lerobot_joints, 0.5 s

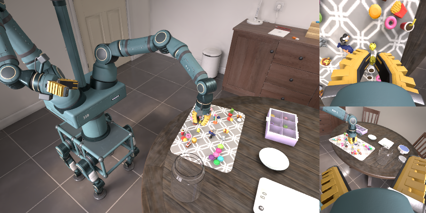R joints 26 -20 -4 139 77 54 29, 400 -250 375, 77 59 -24, 64 -66 40, 87. L joints 16 62 30 63 135 -66 -61, 699 182 71, 1 -9 -100, -99 -13 0, 11. Torso joints 19. Camera 1011 -556 784, -48 62 -62, 79 61 0
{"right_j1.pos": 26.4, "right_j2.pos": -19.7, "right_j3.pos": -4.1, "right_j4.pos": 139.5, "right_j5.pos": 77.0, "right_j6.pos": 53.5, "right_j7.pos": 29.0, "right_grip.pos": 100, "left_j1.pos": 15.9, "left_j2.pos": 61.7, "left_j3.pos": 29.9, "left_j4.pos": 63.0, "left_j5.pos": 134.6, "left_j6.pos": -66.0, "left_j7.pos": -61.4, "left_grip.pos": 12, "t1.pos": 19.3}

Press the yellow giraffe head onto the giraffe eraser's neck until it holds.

{"right_j1.pos": 26.4, "right_j2.pos": -19.8, "right_j3.pos": -4.1, "right_j4.pos": 139.5, "right_j5.pos": 77.0, "right_j6.pos": 53.5, "right_j7.pos": 29.0, "right_grip.pos": 100, "left_j1.pos": 16.1, "left_j2.pos": 63.8, "left_j3.pos": 29.4, "left_j4.pos": 62.6, "left_j5.pos": 133.6, "left_j6.pos": -64.3, "left_j7.pos": -61.0, "left_grip.pos": 10, "t1.pos": 19.3}
